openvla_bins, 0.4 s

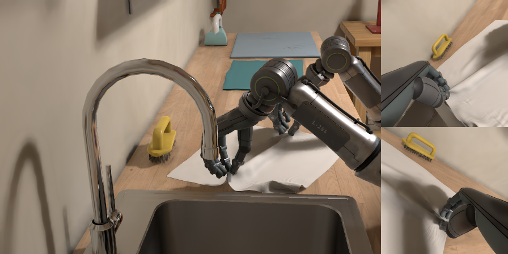R 267 9 1401, 4 94 35, -86 -15 49, 9, tips 19 45 145, 25 70 147, 5 74 147, -15 72 145, -33 75 130. L 90 91 1122, 4 94 35, 79 18 -59, 0, tips 19 -52 146, 25 -67 148, 5 -69 148, -15 -65 145, -33 -67 130. Camera 527, -4 -94 -35

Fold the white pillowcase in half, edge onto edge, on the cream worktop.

128 127 128 128 128 128 5 128 130 127 128 126 128 128 125 128 128 126 128 128 126 128 128 128 128 128 128 128 0 128 128 128 128 128 128 128 128 128 128 128 128 128 128 128
